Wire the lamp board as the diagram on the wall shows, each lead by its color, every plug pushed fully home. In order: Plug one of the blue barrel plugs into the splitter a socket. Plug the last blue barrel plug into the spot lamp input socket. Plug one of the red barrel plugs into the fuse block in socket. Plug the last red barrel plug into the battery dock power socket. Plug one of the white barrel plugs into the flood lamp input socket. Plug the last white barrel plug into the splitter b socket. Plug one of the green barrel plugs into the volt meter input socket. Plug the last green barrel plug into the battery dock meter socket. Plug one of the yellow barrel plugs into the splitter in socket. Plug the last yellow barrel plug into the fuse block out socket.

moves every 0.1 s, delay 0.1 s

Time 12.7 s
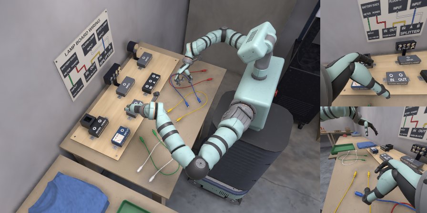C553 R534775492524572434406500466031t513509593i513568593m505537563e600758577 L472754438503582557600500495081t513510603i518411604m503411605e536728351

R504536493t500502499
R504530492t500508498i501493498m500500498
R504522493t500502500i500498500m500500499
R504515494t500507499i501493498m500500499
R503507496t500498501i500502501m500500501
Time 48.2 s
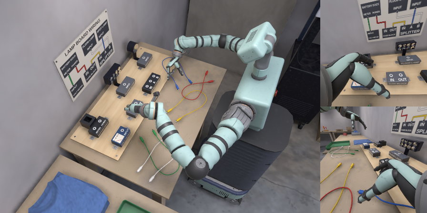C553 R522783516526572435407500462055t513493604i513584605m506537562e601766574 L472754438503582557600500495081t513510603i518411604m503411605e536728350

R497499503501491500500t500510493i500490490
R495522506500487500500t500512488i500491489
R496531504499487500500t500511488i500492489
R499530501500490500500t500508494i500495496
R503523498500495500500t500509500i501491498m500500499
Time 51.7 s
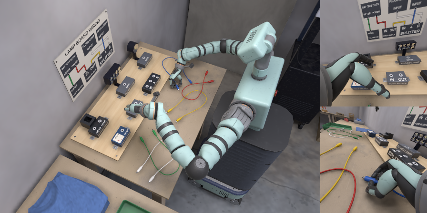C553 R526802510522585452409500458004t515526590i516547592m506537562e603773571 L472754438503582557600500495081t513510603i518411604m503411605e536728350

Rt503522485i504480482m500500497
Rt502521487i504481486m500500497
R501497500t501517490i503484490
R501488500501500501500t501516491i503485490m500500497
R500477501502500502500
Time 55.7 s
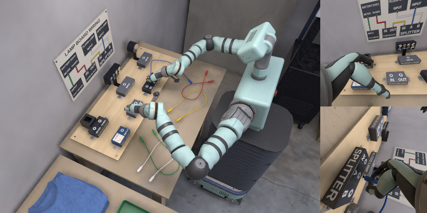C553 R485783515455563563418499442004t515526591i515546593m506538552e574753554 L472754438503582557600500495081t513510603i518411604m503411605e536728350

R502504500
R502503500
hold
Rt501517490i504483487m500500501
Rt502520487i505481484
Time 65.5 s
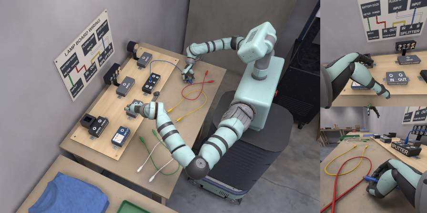C553 R547803521533572439412500452002t514527591i515546593m506536558e623774579 L472754439503582557600500495081t513510603i518411604m503411605e536728351

R497474502503500502500m500500497e495489505
R493466505507500505500t503517490i504483487
R490463506512499508500t503515491i504484488m500500498
R486466508514499509500m500501498
R483470509515499510500
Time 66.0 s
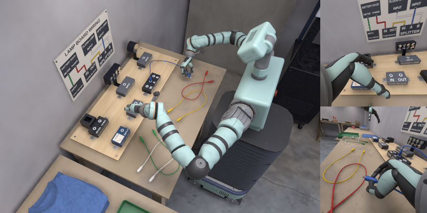C553 R543789524527582450413499452002t514527591i515546593m506536554e620765582 L472754439502582557600500496081t513510603i518411604m503411605e536728350

R481474511515499510500
R480477512515499510500
R478479513515499510500
R477480513515499510500t502517491i504483487
R476482513515499510500t503520489i505481484
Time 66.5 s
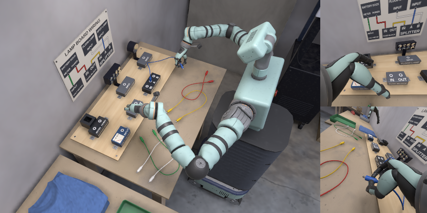C553 R530777531511596476414497449003t515527591i515546593m506537553e611754584 L472754439503582557600500496081t513510603i518411604m503411605e536728351

R475484514515499510500t504523486i506479481
R475487515515499510500t504525483i506477478
R474488515515500510500t505528480i507475474
R474490515516500510500t506530477i508474471
R473491516516499511500
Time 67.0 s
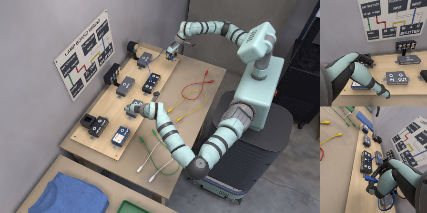C553 R515770540493600504415497447003t514527591i515546593m506537553e602748581 L472754439503582557600500496081t513510603i518411604m503411605e536728350

R473493516515499511500
R473495516515499510500
R473496515516499510500
R473498515516499511500
R473500516515499511500
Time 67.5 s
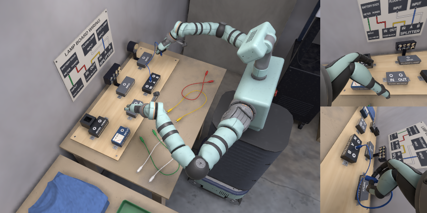C553 R499767550475591533417497444002t514528591i515547593m506537553e594747577 L472754438503582557600500496081t513510603i518411604m503411605e536728350

R473502516515499510500
R473505516515499510500
R473508516516499511500
R474512515516499511500
R475517514514499510500
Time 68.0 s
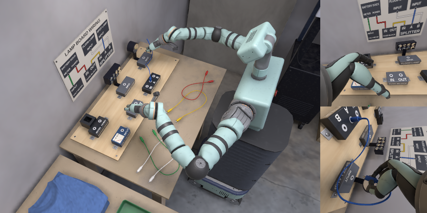C553 R484769559461575554418499442002t514528591i515547593m506537553e588750571 L472754438503582557600500496081t513510603i518411604m503411605e536728350

R478523513510499507500
R484527511506500505500
R492523506503500503500
R498517502
R500509501t505527479i508474472
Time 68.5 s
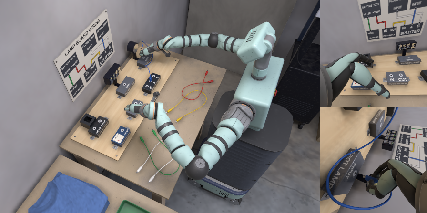C553 R473781565453560564419499441002t514528591i515547593m506537553e584756565 L472754438503582557600500496081t513510603i518411604m503411605e536728350

R501504501t505524483i507476476m500501498
Rt504521487i506478481
Rt503517490i505482484
Rt503514492i504484487
hold
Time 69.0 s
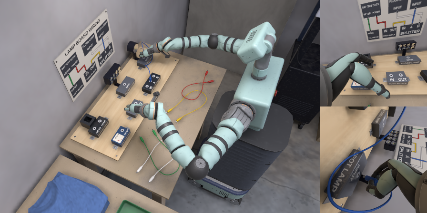C553 R472783565452560564419499441003t515527591i515547593m506538551e584758564 L472754438503582557600500495081t513510603i518411604m503411605e536728350

hold
Rm500500501
R503498500
hold
R502498500
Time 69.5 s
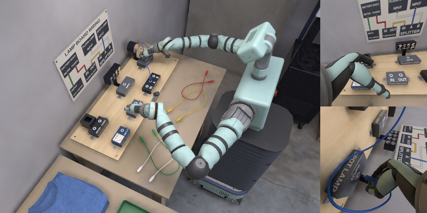C553 R473783565452560564419499441004t516526591i515546592m506538552e584758565 L472754438503582557600500495081t513510603i518411604m503411605e536728350

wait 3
R501502501499500499500
R501505501498500498500
R501506501498500498500
R501505501
R501504500
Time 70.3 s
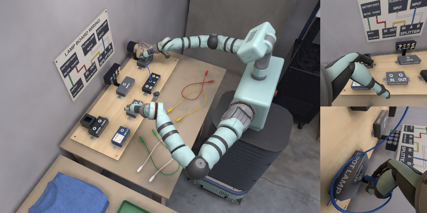C553 R472785565454562563419500441004t516526591i515546592m506538552e583758564 L472754438503582557600500495081t513510603i518411604m503411605e536728350

R502503500
hold
R502500500t501517492i504483487
Rt502520489i505481483
Rt503523487i506479481
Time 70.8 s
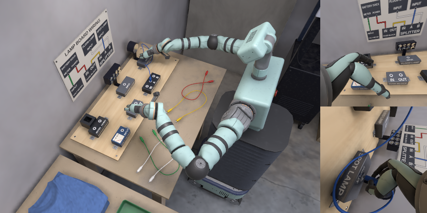C553 R472787565454563563419500441004t515526591i515546592m506538552e583759563 L472754438503582557600500495081t513510603i518411604m503411605e536728350

Rt504527482i507476476
R502501501t504529479i507475473
R502502501t505530478i508474471
R502504502
R502505502
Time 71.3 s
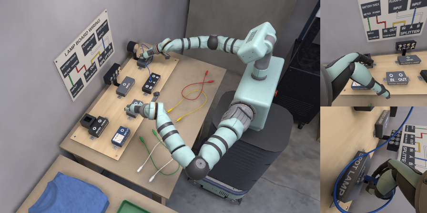C553 R472787565454563563419500441003t515527591i515547592m506538552e583759563 L472754438503582557600500495081t513510603i518411604m503411605e536728350

R502508503
R502511503
R502512503
R503512503t505528476i508472473
R502513503
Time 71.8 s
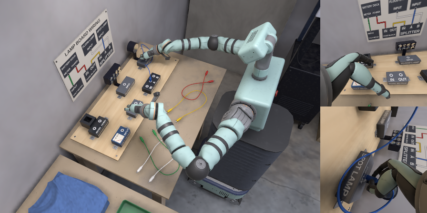C553 R473789566453562563419499441002t514529590i515549592m506538552e583760563 L473754438502582557600500496081t513510603i518411604m503411605e536728351

hold
hold
Rt507526479i508470472
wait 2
R501503501
R500498499
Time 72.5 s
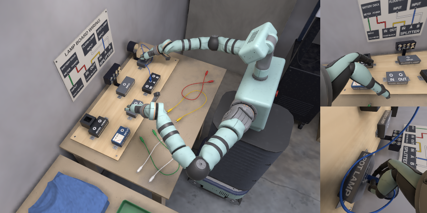C553 R473789566453562563419499441001t512531589i515550593m506538552e583760563 L473754438502582557600500495081t513510603i518411604m503411605e535729351

R500495499
R501494499
hold
hold
R502500501t505521485i506475480
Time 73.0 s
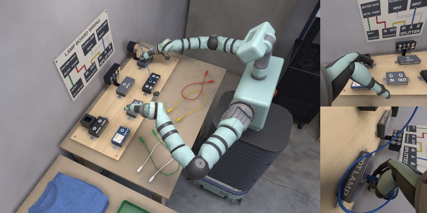C553 R473789566454563563419500441001t513530590i515550593m506538552e584760564 L472754439503582557600500495081t513510603i518411604m503411605e536728350

R502504502t501508496i502490495
R502502502t500499500i500501500
R502500502t500499500
R501499503t500498500i499502500
Rt500497500i499502500
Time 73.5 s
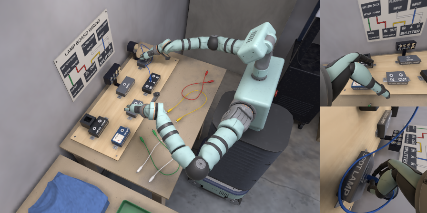C553 R473789566454563563419500441003t513529590i515551593m506538552e584760563 L472754438502582557600500496081t513510603i518411604m503411605e536728350

R502498501t500494500i499505499m500499502
Rt500489500i499511498m500499505
Rt500490501m500498506
R505494497t501497501i500503500m500499506
R510485492t500495501i499504500m499500505
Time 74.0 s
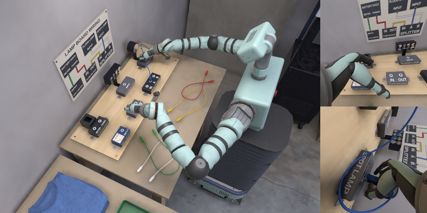C553 R473789567454563563419500441018t513519590i514561591m506537556e584760564 L472754438503582557600500495081t513510603i518411604m503411605e536728350

R517475489498502500500t500496500m499500504
R525469489493505501500
R529469492489508502500i500501500
R527473498487510502500
R525478502486511501500
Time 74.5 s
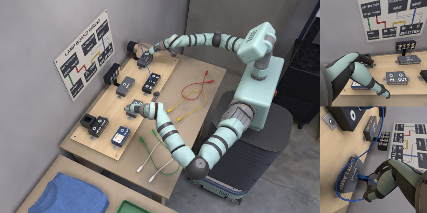C553 R484775561458569559414492449024t513514590i513565592m505536562e590759570 L472754438503582557600500495081t513510603i518411604m503411605e536728350

R525481504485511501500
R525483506485511502500
R526483507485511502500
R527485509485511502500
R527486511486511501500
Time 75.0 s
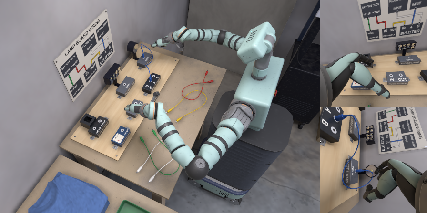C553 R498766563466582546407477472024t513514590i513565592m505536562e598759575 L472754438503582557600500495081t513510603i518411604m503411605e536728350

R527487512486511501500
R527487512485511502500
R527489512485511502500
R527490513486511501500
R526490514486511501500
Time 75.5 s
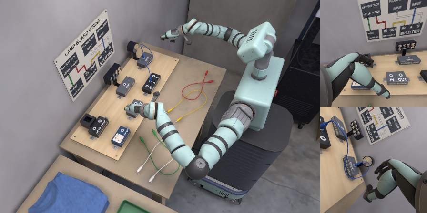C553 R512761569471591528405470499024t513514590i513565592m505536562e609759581 L472754439503582557600500495081t513510603i518411604m503411605e536728350

R526491515485510502500
R527492515485510502500
R527492515486511501500
R527492515486511501500
R527493515486511502500
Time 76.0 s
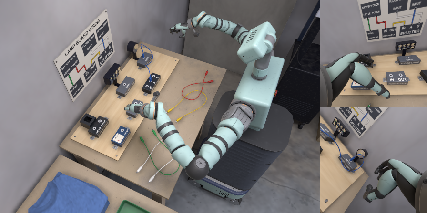C553 R526757577471595508408470527024t513514590i513565592m505536562e622757586 L472754439503582557600500495081t513510603i518411604m503411605e536728350

R527494515485511502500
R527494515485511501500
R527495516486511501500
R527495516486511501500
R527495515486510502500
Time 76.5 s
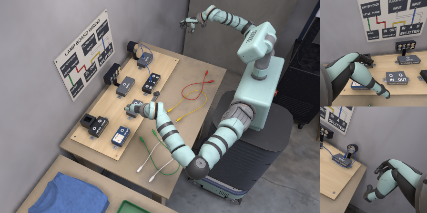C553 R541754585467594488418478553024t513514590i513565592m505536562e638753588 L472754439503582557600500495081t513510603i518411604m503411605e536728351

R527496515486510502500e527498498
R527497515486511501500e525499497
R528498514486511501500e525498496
R528498513487510501500e525500495
R528499513489509501500
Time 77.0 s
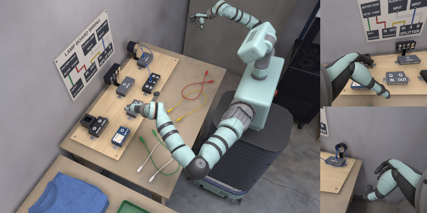C553 R554753591460587472430491571024t513514590i513565592m505536562e654752587 L472754439503582557600500495081t513510603i518411604m503411605e536728351

R525500511492506501500
R521500508495503500500
R515500505
hold
R502499500
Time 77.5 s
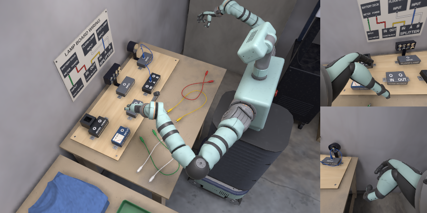C553 R566753597456582464437500578024t513514590i513565592m505536562e664754584 L473754439503582557600500495081t513510603i518411604m503411605e536729351

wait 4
R500499499
hold
hold
R501498499
hold
